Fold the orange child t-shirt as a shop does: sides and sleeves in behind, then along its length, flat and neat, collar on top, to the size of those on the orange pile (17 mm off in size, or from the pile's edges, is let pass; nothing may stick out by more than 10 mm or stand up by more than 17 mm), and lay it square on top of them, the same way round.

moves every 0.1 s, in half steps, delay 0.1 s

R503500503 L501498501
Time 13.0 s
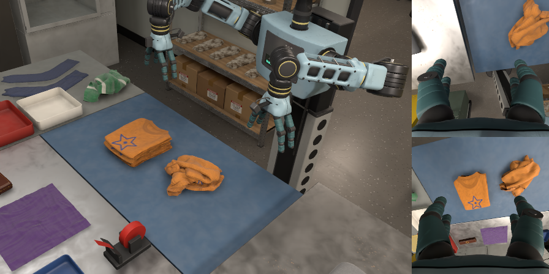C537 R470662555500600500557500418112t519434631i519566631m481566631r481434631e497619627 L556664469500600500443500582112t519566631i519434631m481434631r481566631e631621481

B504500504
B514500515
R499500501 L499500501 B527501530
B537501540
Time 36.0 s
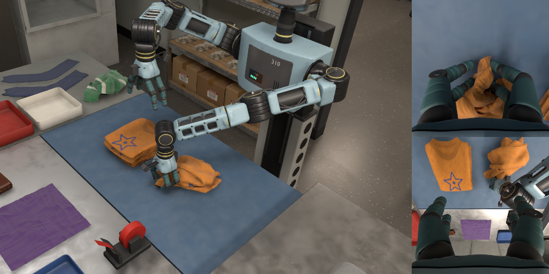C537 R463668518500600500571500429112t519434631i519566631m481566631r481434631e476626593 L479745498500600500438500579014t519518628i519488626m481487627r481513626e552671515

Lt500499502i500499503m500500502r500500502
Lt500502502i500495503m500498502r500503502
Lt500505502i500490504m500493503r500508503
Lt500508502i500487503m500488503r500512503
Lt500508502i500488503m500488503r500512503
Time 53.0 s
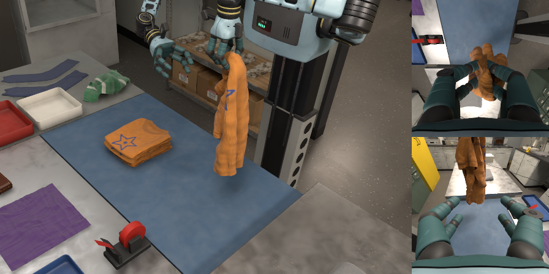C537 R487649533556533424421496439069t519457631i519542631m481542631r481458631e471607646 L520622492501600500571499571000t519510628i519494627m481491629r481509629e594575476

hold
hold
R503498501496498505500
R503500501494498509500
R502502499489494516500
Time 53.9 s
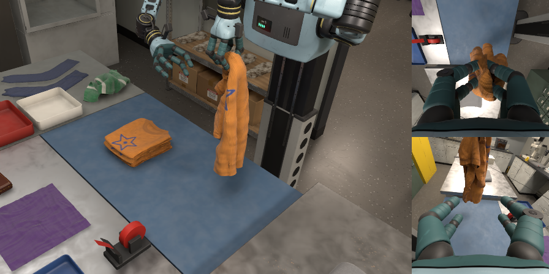C537 R486650533556532423426478437069t519457631i519542631m481542631r481458631e471608646 L520622492501600500571499571000t519510628i519494627m481491629r481509629e594575476

R502508496472486534500e495500492
R502508496472486534500
R502508496472488534500
R501508494472488534500
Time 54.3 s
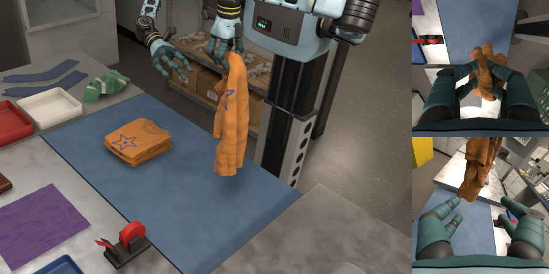C537 R486652532556531423437454437068t519458631i519542631m481542631r481458631e471608645 L520622492501600500571499571000t519510628i519494627m481491629r481509629e594575476

R500508496473486536500i500499501m500499501r500501501
R500508496473486536500
R502508496473486536500t500501500
R502508496472486534500
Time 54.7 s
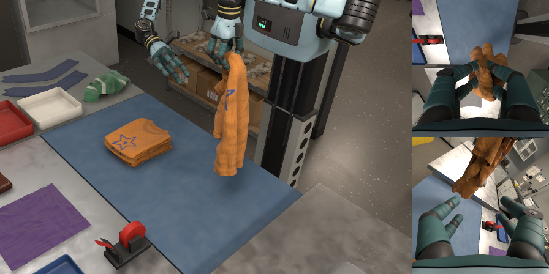C537 R486653531556530422454433441067t519458631i519541631m481541631r481459631e470609644 L520622492501600500571499571000t519510628i519494627m481491629r481509629e594575476

R502508496472488534500i500499500m500499500r500501500
R501508494472488534500
R503508493472488534500
R504508495474486533500
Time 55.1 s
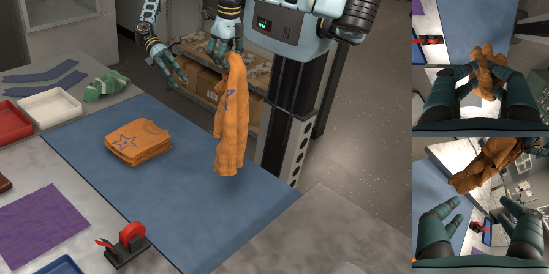C537 R485655530555528422473417451066t519459631i519541631m481541631r481459631e470611643 L520622492501600500571499571000t519510628i519494627m481491629r481509629e594575476

R502508496474486533500t500501500i500499500m500499500r500501500
R502508496473486536500
R501508494473486536500
R501508494472486534500
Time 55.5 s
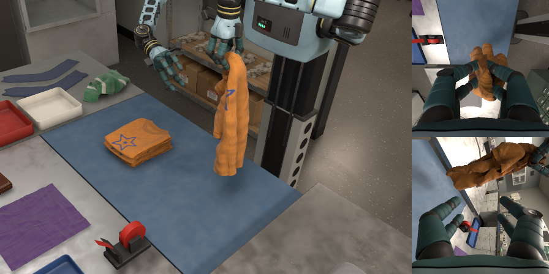C537 R485656529556527422494407463065t519460631i519540631m481540631r481460631e470613642 L520622492501600500571499571000t519510628i519494627m481491629r481509629e594575476

R501508494472488534500t500501500i500499500m500499500r500501500
R501508494472488534500
R503510493473488536500t500501500
R503508493473488536500
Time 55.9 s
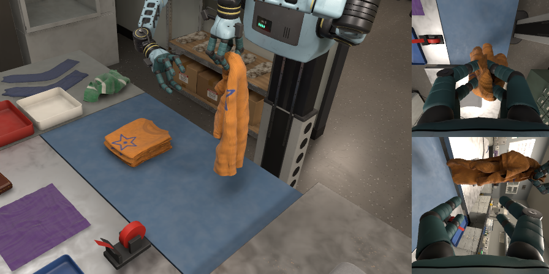C537 R485658528557526422515403479063t519460631i519540631m481540631r481460631e470615641 L520622492501600500571499571000t519510628i519494627m481491629r481509629e594575476

R503508493473490536500
R501508494472490534500
R501510494472490534500t500501500i500499500m500499500r500501500
R504510495472490534500
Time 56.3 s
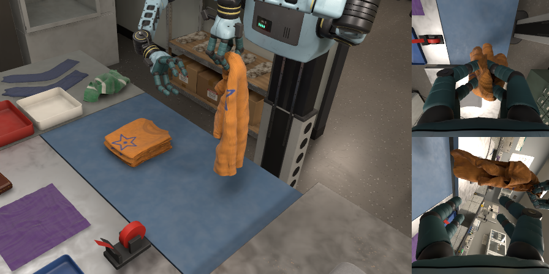C537 R485660527557525422536407496063t519461631i519540631m481540631r481460631e470617640 L520622492501600500571499571000t519510628i519494627m481491629r481509629e594575476

R504508495473490536500
R503508493473490536500
R503508493473490536500t500501500i500499500m500499500r500501500
R503508493470490535500t500501500
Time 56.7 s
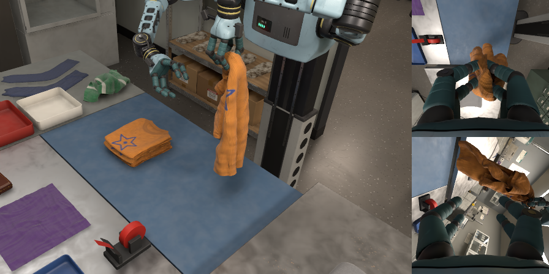C537 R485661526557524421554417513062t519461631i519539631m481539631r481461631e470619639 L520622492501600500571499571000t519510628i519494627m481491629r481509629e594575476

R503510493470490535500e498508489
R503508493470490535500e499510491
R503510493473490536500
R503510493473490536500
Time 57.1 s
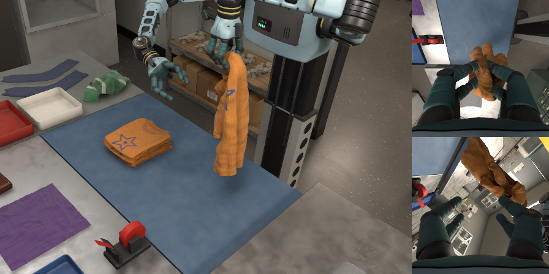C537 R485663525557522421568433530060t519462631i519539631m481539631r481461631e470621638 L520622492501600500571499571000t519510628i519494627m481491629r481509629e594575476

R503510493473490536500t500501500i500499500m500499500r500501500
R503508493472490534500t500501500
R503508493472490534500t500500501
R502508492472490534500t500499500
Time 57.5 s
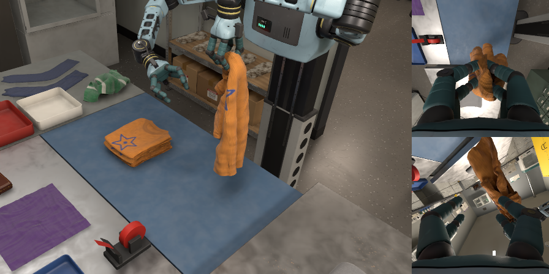C537 R485665524557521421577454543059t519463631i519538631m481538631r481462631e470623637 L520622492501600500571499571000t519510628i519494627m481491629r481509629e594576476

R502508492473490536500t500500499
R504510491473490536500t500501500
R503510493473490536500
R503508493474492533500
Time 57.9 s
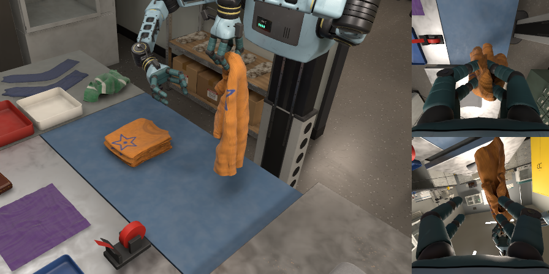C537 R485666522557520421582478554059t519463631i519538631m481538631r481462631e470626635 L520622492501600500571499571000t519510628i519494627m481491629r481509629e594576476

R504506495476492529500t500501500i500499500m500499500r500501500
R504506495482494523500t500500499
R502504496487496517500
R503502498492498510500t500499500
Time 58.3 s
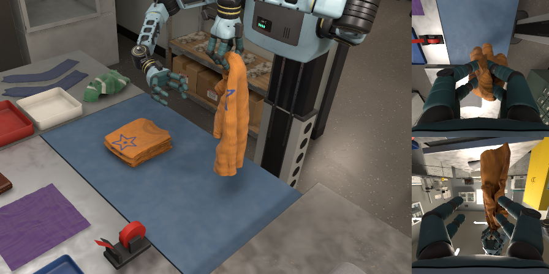C537 R485668521558519421581499559058t519463631i519537631m481537631r481463631e471629634 L520622492501600500571499571000t519510628i519494627m481491629r481509629e594576476

hold
hold
hold
R507496496499498498500 L503498501498504501500
R512494490498498497500t500501500i500498500m500498500r500502500 L503498501498508501500
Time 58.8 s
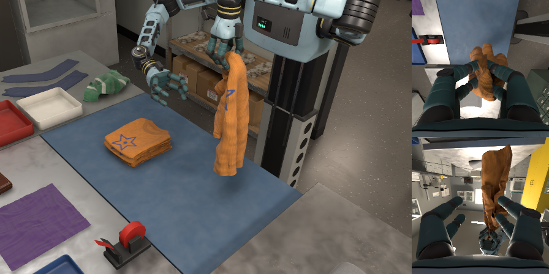C537 R485668521558519421580503559059t519462631i519537631m481537631r481463631e471629634 L520622492501600500571499571000t519510628i519494627m481491629r481509629e594576476

R522490482495496496500i500499500m500499500r500501500 L503498501500512500500
R527488476493496493500i500498500m500498500r500502500 L504500500500514500500
R535484469492494491500i500500499m500500499r500500499 L506500501500518500500
R539482464491492489500t500501500i500498500m500498500r500502500 L506498501500522500500
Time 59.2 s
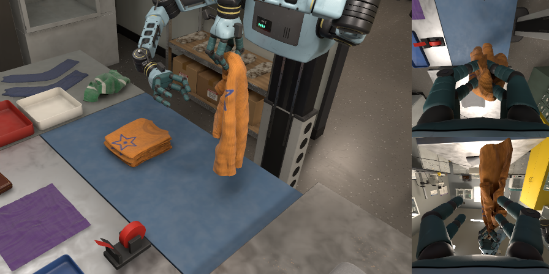C537 R488666518560515422579502561057t519463631i519536631m481536631r481464631e471631631 L520622492501600500575500566000t519510628i519494627m481491629r481509629e594576476

R542480462488492489500i500500499m500500499r500500499 L504498502500524500500
R544480460488492489500i500498500m500498500r500502500e503520456 L503498501500524500500
R544482460488492489500i500501500m500501500r500500501 L503498501500524500500
R543482459488492489500t500501500i500498500m500498500r500502500 L503498501500524500500
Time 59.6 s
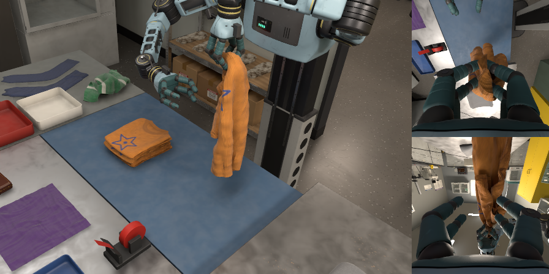C537 R494663511565506424576501565055t519464631i519535631m481535631r481465631e471635625 L520622492501600500583500555000t519510628i519494627m481492629r481509629e594576475

R543480459488492489500i500500501m500500501r500499500 L503500501500524500500
R544480460490492488500i500498500m500498500r500502500 L503500501500524500500
R540482463491494489500i500501500m500501500r500499500 L503500501500524500500
R536484468492494491500i500501500m500501500 L504498502500520500500
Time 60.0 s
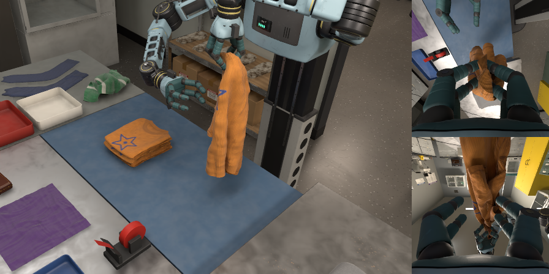C537 R501660504568496427573500568054t519465631i519534631m481534631r481466631e473638618 L520622492501600500590500543000t519510628i519494627m481492629r481509629e594577475

R529486475493496493500i500501500m500501500r500499500 L504498502500516500500
R523488483494496494500 L504498502500512500500
R514494491
hold
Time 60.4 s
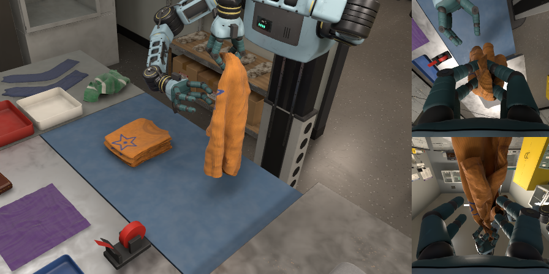C537 R506658500570490429571500571054t519465631i519535631m481535631r481465631e474641612 L520622492501600500594500535000t519510628i519494627m481492629r481509629e594578475

R504498500
R503498501
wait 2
R507498496
R512498492t500501500i500498500m500498500r500502500
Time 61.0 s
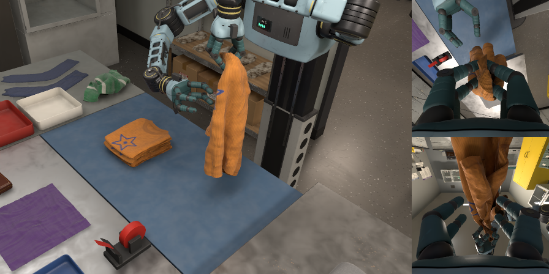C537 R506658499570490430571500571054t519465631i519535631m481535631r481465631e475641612 L520622492501600500594499534000t519510628i519494627m481492629r481509629e594578475

R521498484i500499500m500499500r500501500
R527496478
R534496471t500501500
R540496465i500498500m500498500r500502500
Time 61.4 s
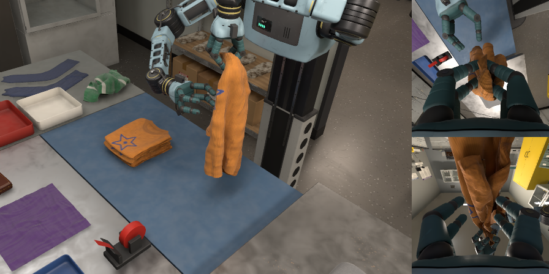C537 R509658496570490430571500571053t519465631i519534631m481534631r481466631e475642609 L520622492501600500594499534000t519510628i519494627m481492629r481509629e594578475

R541496464t500501500i500499500m500499500r500501500
R543496463t500501500i500498500m500498500r500502500
R540496465i500499500m500499500r500501500
R536496470r500500499
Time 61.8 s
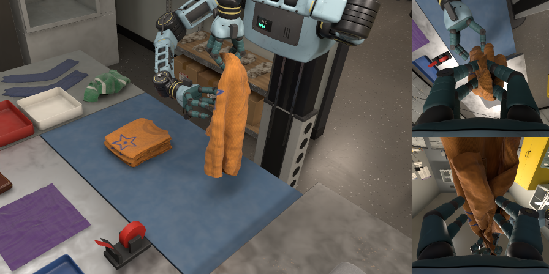C537 R516657490570490430571500571051t519466631i519533631m481533631r481467631e477643604 L520622492501600500594499534000t519510628i519494627m481492629r481509629e594578475

R528498477r500499500
R521498484
R512498490
hold
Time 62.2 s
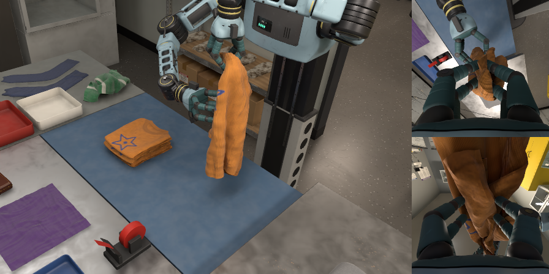C537 R520657486570490430571500571050t519466631i519533631m481533631r481466631e479644600 L520622492501600500594499534000t519510628i519494627m481492629r481509629e594578475

R503498501r500501500
hold
hold
hold
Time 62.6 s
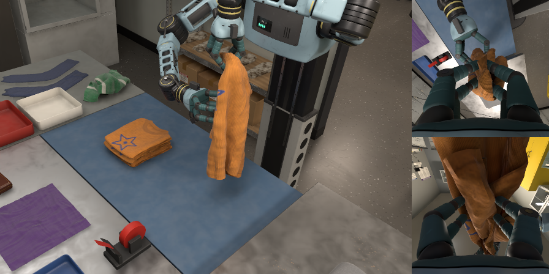C537 R520657485570490430571500571050t519467631i519533631m481533631r481467631e479644599 L520622492501600500594499534000t519510628i519494627m481492629r481509629e594578475

hold
R500500504
hold
hold
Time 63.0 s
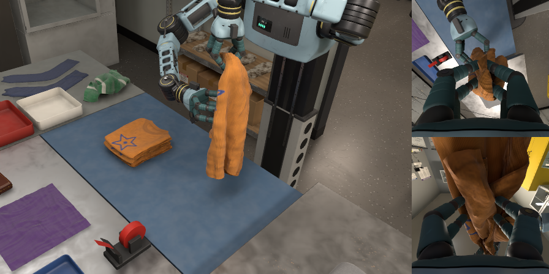C537 R520657486570490430571500571050t519467631i519533631m481533631r481467631e479644599 L520622492501600500594499534000t519510628i519494627m481492629r481509629e594578475

hold
hold
hold
hold
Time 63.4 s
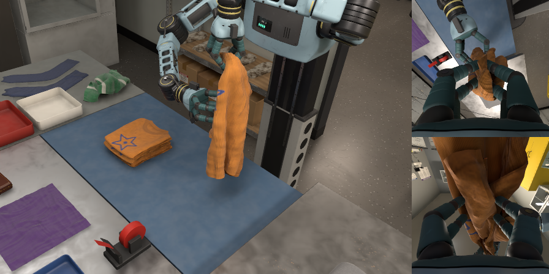C537 R520657486570490430571500571050t519467631i519533631m481533631r481467631e479645599 L520622492501600500594499534000t519510628i519494627m481492629r481509629e594578475

hold
Rt500509498i500486497m500486497r500514497
Rt500518496i500473493m500473493r500527493
Rt500524493i500466487m500466487r500534487
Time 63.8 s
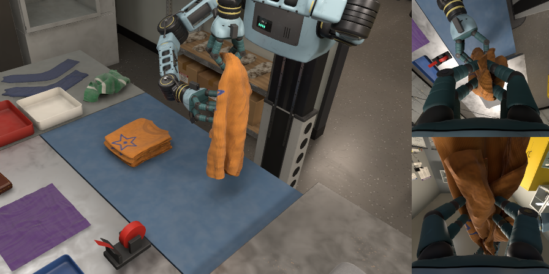C537 R520657486570490430571500571040t519471630i519527630m481527630r481473630e479645599 L520622492501600500594499534000t519510628i519494627m481492629r481509629e594578475

Rt500516495i500478492m500478492r500522492
Rt500507500i500492499m500492499r500508499
Rt500501502i500501503m500497501r500503501
Rt500498503i500505504m500502503r500499503
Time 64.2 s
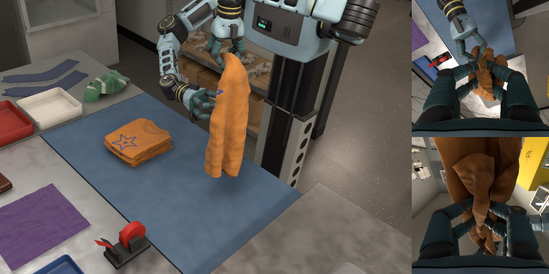C537 R520657486570490430571500571002t519487627i519506625m481509626r481491626e479645599 L520622492501600500594499534000t519510628i519494627m481492629r481509629e594578475

Rt500492503i500513505m500510504r500490504
Rt500488503i500518505m500516504r500485504
Rm500515503r500486503
Ri500510502
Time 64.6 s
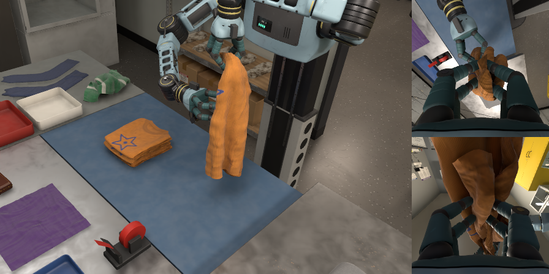C537 R520657486570490430571500571024t519479631i519518630m481519630r481481630e479645599 L520622492501600500594499534000t519510628i519494627m481492629r481509629e594578475

hold
Rt500499500
Rt500501500i500498500m500499500r500501500
Rt500506499i500491498m500492498r500509498
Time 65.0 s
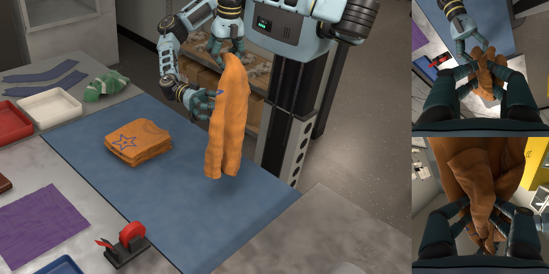C537 R520657486570490430571500571034t519475631i519525631m481525631r481475631e479645599 L520622492501600500594499534000t519510628i519494627m481492629r481509629e594578475

Rt500511497i500483495m500484495r500517495
Rt500514495i500479492m500479493r500521492
Rt500511496i500483494r500516494
Rt500506499i500493498m500493498r500507498
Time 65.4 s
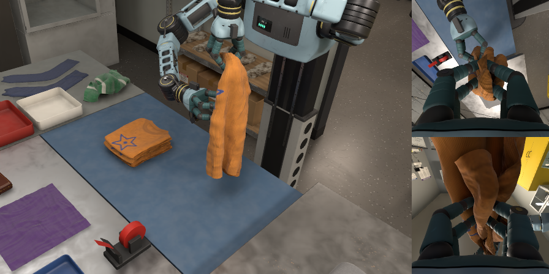C537 R520657486570490430571500571005t519487628i519508626m481510627r481491627e479645599 L520622492501600500594499534000t519510628i519494627m481492629r481509629e594578475

Rt500502501i500499501m500497500r500504500
Rr500503500
Rt500503500i500497500m500495500r500505499
Rt500508497i500489495m500487495r500513495
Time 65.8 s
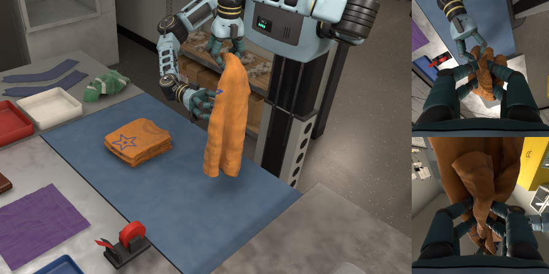C537 R520657486570490430571500571003t519489629i519507627m481510628r481491628e479645599 L520622492501600500594499534000t519510628i519494627m481492629r481509629e594578475

Rt500511496i500485493m500484493r500516492
Rt500517491i500476486m500475485r500526485
Rt500520489i500472482m500471481r500530481
Rt500523487i500469478m500467477r500533477
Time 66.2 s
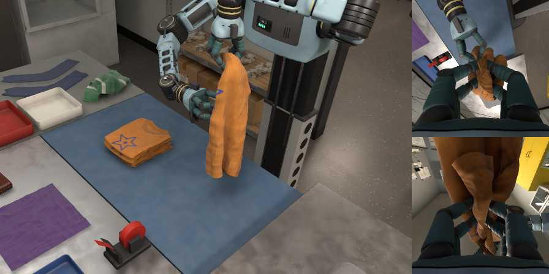C537 R520657486570490430571500571000t518490629i519506627m481509628r481492628e479645599 L520622492501600500594499534000t519510628i519494627m481492629r481509629e594578475

Rt500523486i500469477m500467476r500533475
Rt500524486m500466476r500534475
hold
hold
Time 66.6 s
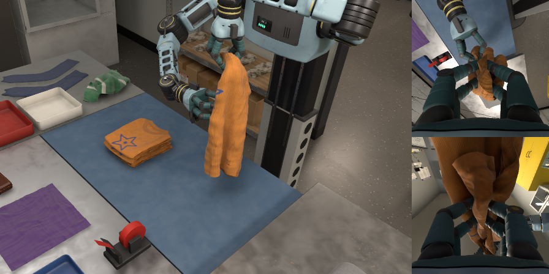C537 R520657486570490430571500571000t518490629i519506627m481509628r481492628e479645599 L520622492501600500594499534000t519510628i519494627m481492629r481509629e594578475

hold
hold
Rm500466475
hold
hold
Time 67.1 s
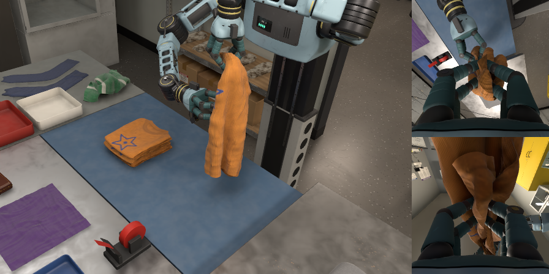C537 R520657486570490430571500571000t518490629i519506627m481509628r481492628e479645599 L520622492501600500594499534000t519510628i519494627m481492629r481509629e594578475

hold
R498494508502500503500 L504500500501498502500
R494490513507500507500 L507500496503496505500
R487482520513500513500 L510502494507492507500
R481476526519500519500 L514502489510488508500
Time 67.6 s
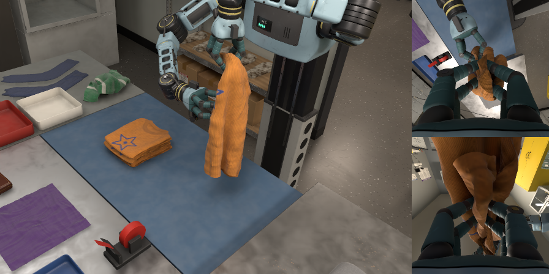C537 R520656487570492429571500571000t518490629i519506627m481509628r481492628e478643600 L521622492500600500594500535000t519510628i519494627m481492629r481509629e595578474

R478468533522500524500 L518506487513484509500
R478462536527500528500 L518506484515482512500
R476458537528500529500 L518508484517480513500
R478456536531500530500e462374515 L518508484517480513500e544516484
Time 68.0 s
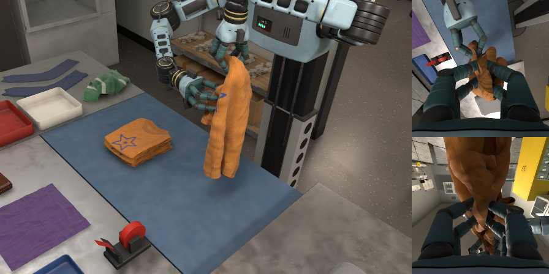C537 R516652491570509429571500570000t518490629i519506627m481509628r481492628e471632605 L522623490494600507590502543000t519510628i519494627m481492629r481509629e600580471

R481454533531498530500 L516508485517480513500
R482452531531498530500 L514508489516480514500
R484450527531498530500 L512508490516482511500
R486448523532500532500 L512510492516484511500
